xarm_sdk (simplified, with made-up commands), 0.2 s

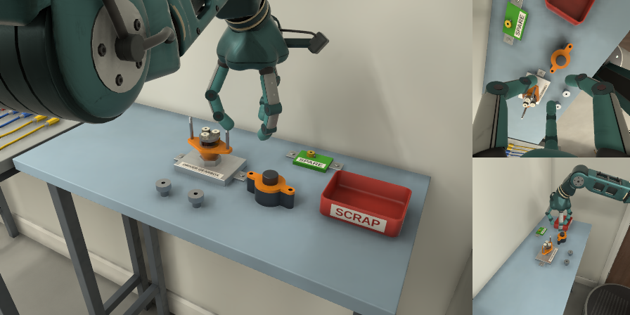R 478 136 129, 1 0 -100, -99 -13 -1, 54, tips 0 -35 152, 31 18 153, -31 18 153. Base. Camera 54 -204 393, 64 56 -52, 66 -76 -1
arm.set_servo_cartesian([478.0, 136.1, 129.0, -179.7, -0.2, -82.8])
arm.set_gripper_position(312)
arm.move_thumb(0.0, -35.4, 152.5)
arm.move_index(30.6, 17.7, 152.7)
arm.move_middle(-30.8, 17.8, 152.7)
base.move(0.0, 0.0, 0.0)

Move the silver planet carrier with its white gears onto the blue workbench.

arm.set_servo_cartesian([479.1, 192.0, 131.8, -179.9, 0.0, -79.5])
arm.set_gripper_position(310)
arm.move_thumb(0.0, -34.6, 152.4)
arm.move_index(30.5, 17.5, 152.6)
arm.move_middle(-31.0, 17.7, 152.6)
base.move(-0.1, 0.0, 0.0)
